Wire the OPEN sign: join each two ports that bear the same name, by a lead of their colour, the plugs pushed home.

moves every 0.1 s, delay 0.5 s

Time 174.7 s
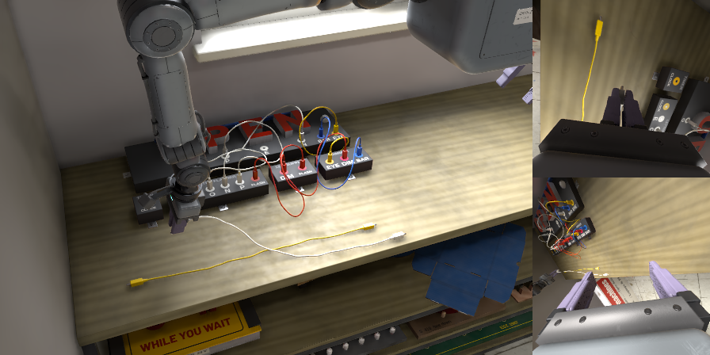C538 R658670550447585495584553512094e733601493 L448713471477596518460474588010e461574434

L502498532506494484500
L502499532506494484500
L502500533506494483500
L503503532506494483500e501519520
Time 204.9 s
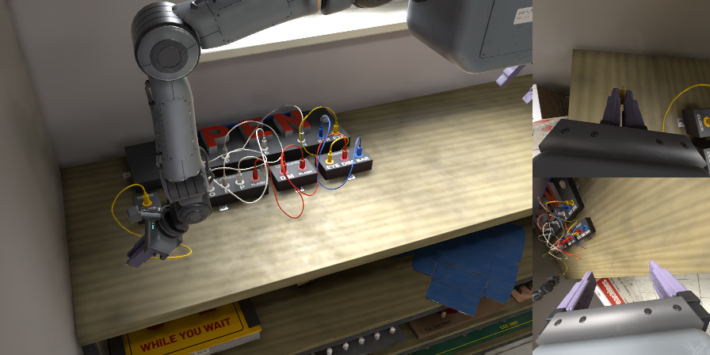C538 R658670550447585495584553512094e733600493 L427716449436576498484489598010e462584439

L514489532510493486500
L515493533510494485500e502498494
L512494535510493485500
L510495536508493485500
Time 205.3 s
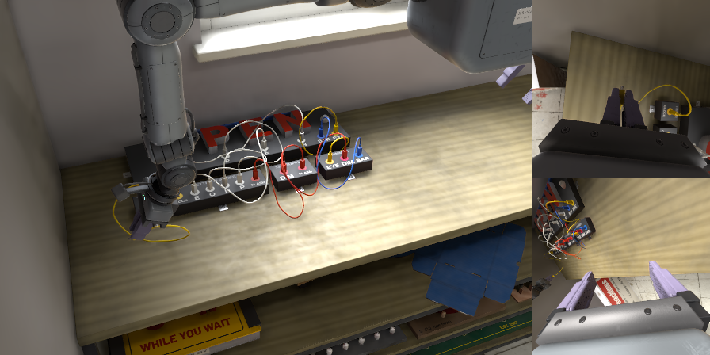C538 R658670549447585495584553512094e733600493 L430702456453588506470478593010e462566429

L508497536507494484500
L506498537508494483500
L504499538508493484500
L502502537507493484500
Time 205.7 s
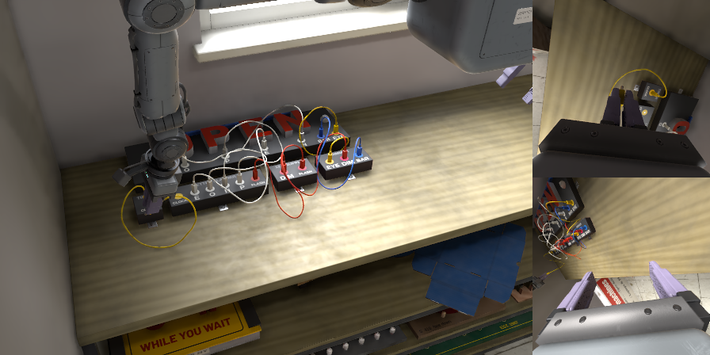C538 R658670550447585495584553512094e733600493 L437696470472595516455472585010e464562426

L500505537507494484500
L500512535507494484500
L500519532508494484500
L500526526508493484500
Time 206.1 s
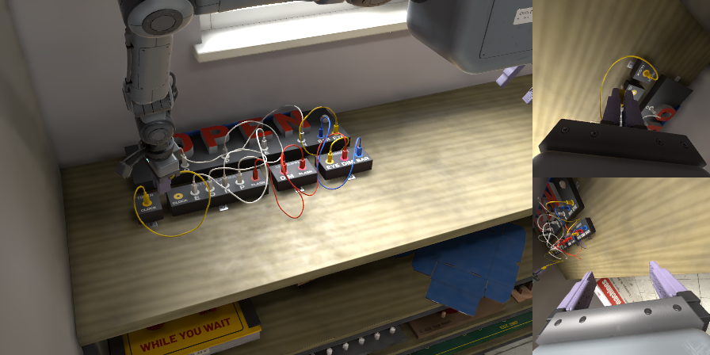C538 R658670550447585495584553512094e733600493 L440695486493596527440475576010e463565429

L500531520507493485500
L500535515507493485500
L500535511507494486500
L501528505504496491500
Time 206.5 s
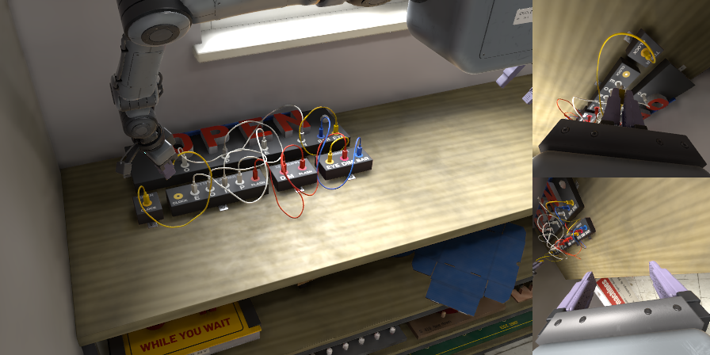C538 R658670550447585495584553512094e733600493 L441697502514592537428484567010e460573438

L500520503502498497500
L498511502
hold
hold
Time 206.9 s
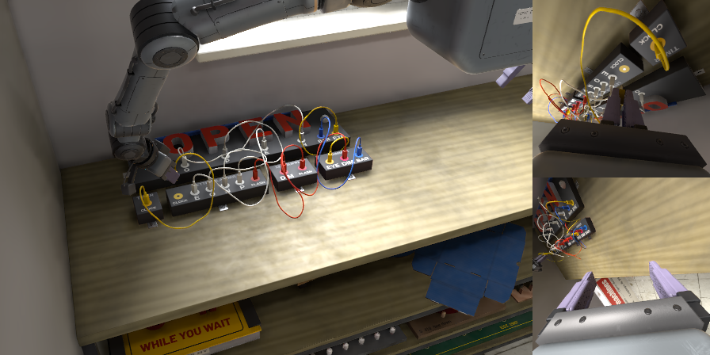C538 R658670550447585495584553512094e733600493 L441710512531581549419495558010e461590452

hold
hold
L500502500
L499505500
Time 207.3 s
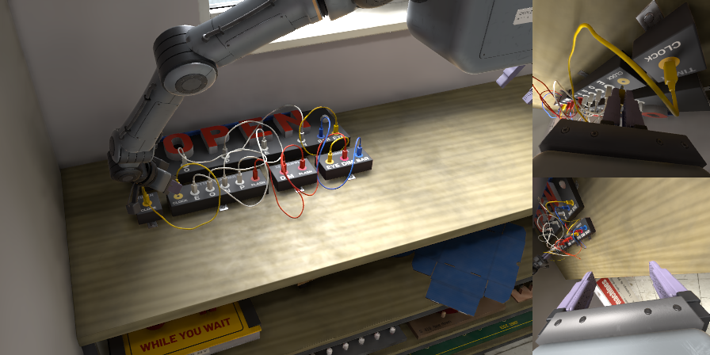C538 R658670550447585495584553512094e733600493 L441720514536576554417500555010e466603458

L500505500
L500504500
L501506499499500499500
L503509499498500499500
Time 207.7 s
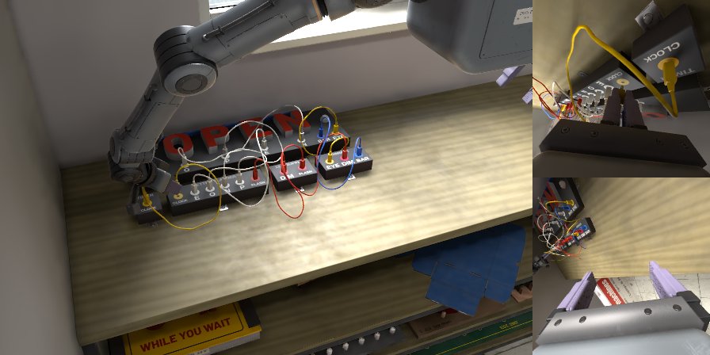C538 R658670550447585495584553512094e733601493 L441720514535577554417500555010e466603458

L505511498497500500500
L505513497497500500500
L507515496
L508515496497500500500
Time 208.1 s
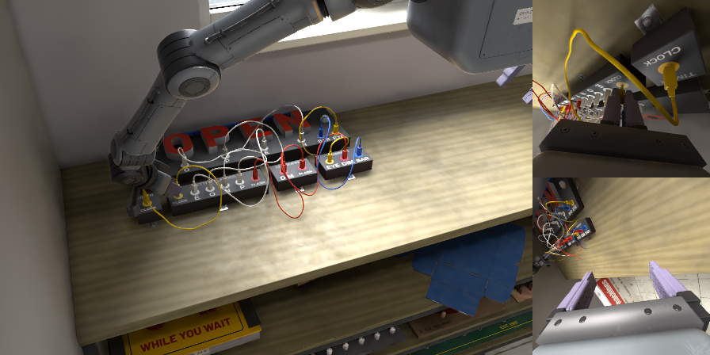C538 R658670550447585495584553512094e733600493 L441722514535577554417500555010e467606459

L508515496496500500500
L507514496
L505510497497500501500
L502505498498500502500
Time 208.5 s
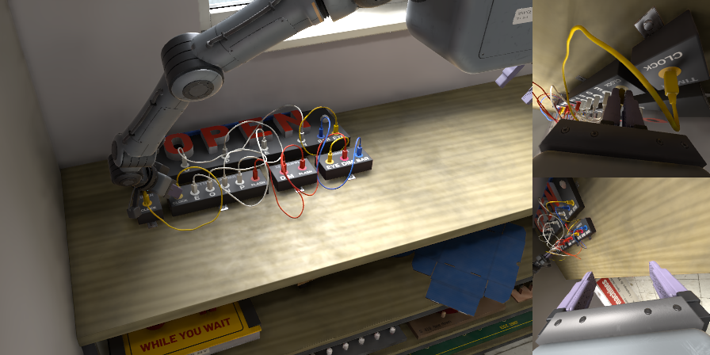C538 R657670550447585495584553512094e733600493 L441724514536577553417501555010e469609461

L502504498
hold
hold
hold
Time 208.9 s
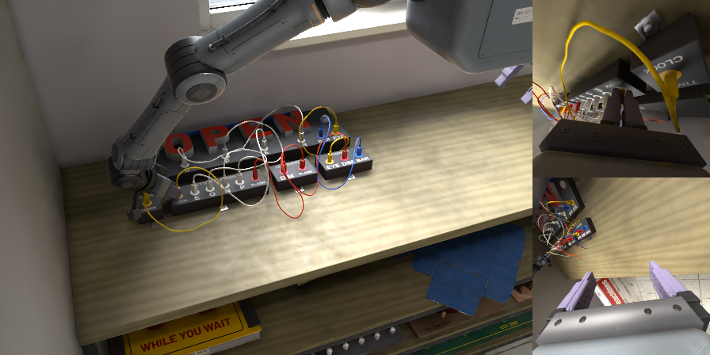C538 R657670550447585495584553512094e733600493 L441724514537576554417501555011e470610461

L501502499499500501500
L500500499500500501510
L499500499500500501506
hold
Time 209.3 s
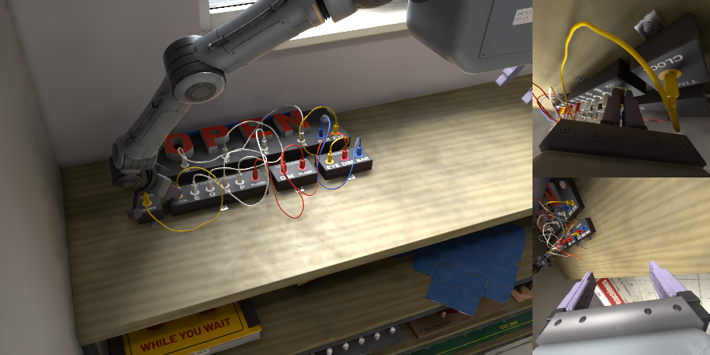C538 R658670550447585495584553512094e733601493 L441724514536576554417501555011e469609461

hold
L499498499500500500504
L496490493
L492480487499500500500
L489470481497500502500
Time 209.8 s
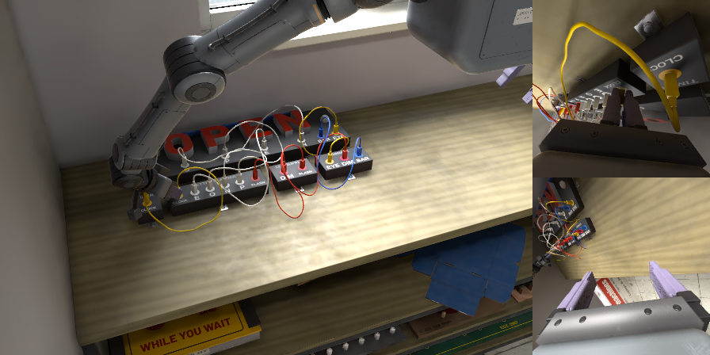C538 R658670550447585495584553512094e733601493 L441724514536576554417500555011e469609460

L491463479494501504540
L495459478491500506540
L499458479489500506540
L502459479489501506540
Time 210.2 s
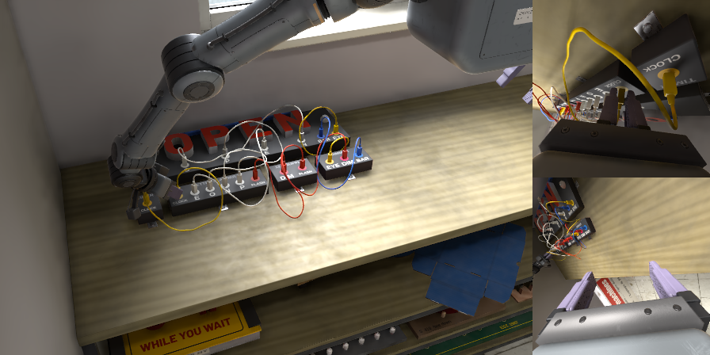C538 R658670550447585495584553512094e733600493 L440722512535576554417500555017e468607459

L503460481490501506526
L502467484491500505500
L501475488493500504500
L500487495496501502500
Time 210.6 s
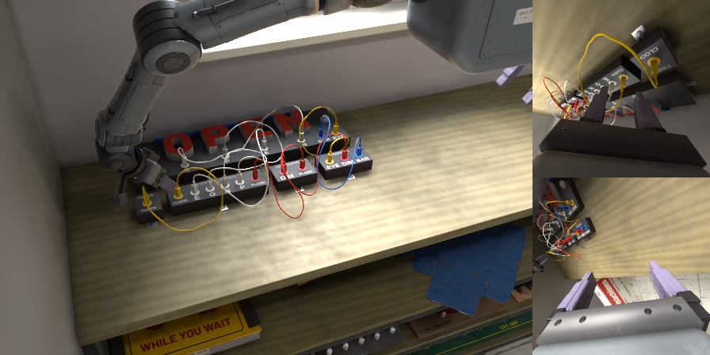C538 R658670550447585495584553512094e733600493 L436707504530583547416499555053e460586448

L500496498
L500500501500500500500
hold
hold
